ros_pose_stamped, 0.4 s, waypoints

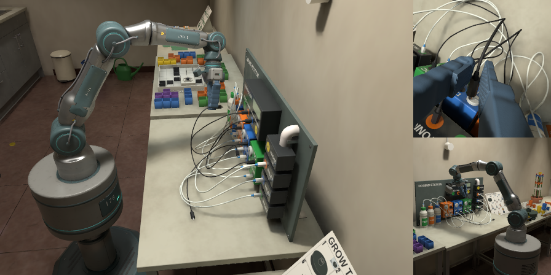R 532 262 281, 11 -42 -90, -49 76 -42, 12. Base. Camera 821 -759 849, -24 79 -56, 96 30 1
pose: {position: {x: 0.5322, y: 0.2619, z: 0.2814}, orientation: {x: 0.261, y: -0.939, z: 0.224, w: 0.001}}
gripper: {position: 0.0121}
base: {forward: 0.0000, left: 0.0000, turn_left: 0.000}

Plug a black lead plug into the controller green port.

pose: {position: {x: 0.5678, y: 0.2998, z: 0.2815}, orientation: {x: 0.191, y: -0.934, z: 0.294, w: -0.068}}
gripper: {position: 0.0000}
